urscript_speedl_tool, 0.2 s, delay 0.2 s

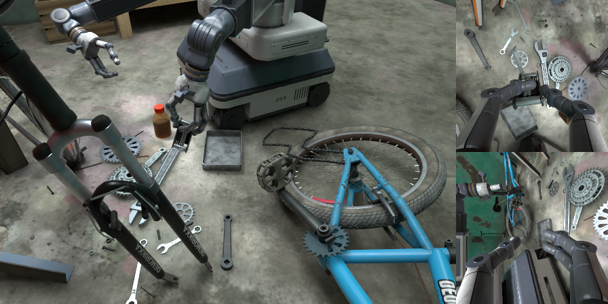R -381 501 999, 74 43 -52, -48 87 3, 34, tips 0 -26 146, 12 25 146, -12 25 146. L -123 527 706, -29 95 -10, -87 -21 44, 21, tips 0 21 145, 12 -2 140, -12 -31 147. Camera 821, 0 66 75, 100 0 0

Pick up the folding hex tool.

speedl(in_tool([0.010, 0.003, 0.026, 0.18, 0.07, 0.05]), a=5) # right
rq_move(187) # right
set_thumb([0.000, 0.000, 0.000]) # right
set_index([0.000, 0.000, 0.000]) # right
set_middle([0.000, 0.000, 0.000]) # right
speedl(in_tool([-0.090, 0.206, -0.005, -0.45, -0.37, 0.37]), a=5) # left
rq_move(244) # left
set_thumb([0.000, 0.000, 0.000]) # left
set_index([0.000, 0.000, 0.000]) # left
set_middle([0.000, 0.003, -0.005]) # left
